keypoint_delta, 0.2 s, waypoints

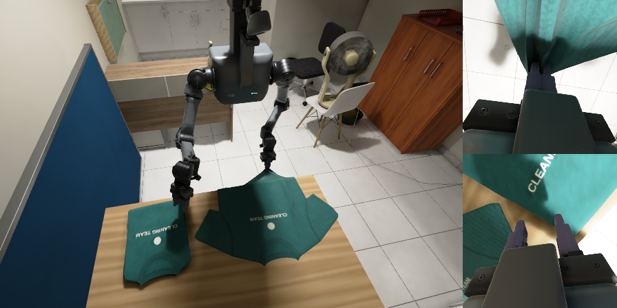R -228 935 510, -17 95 -26, -84 0 55, 45. L 254 1188 935, 5 97 -26, -98 0 -19, 5. Base. Camera 1838, 1 75 67, 100 -1 0

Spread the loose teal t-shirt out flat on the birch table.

R500500500 L498500498504500502496500500 B500500505
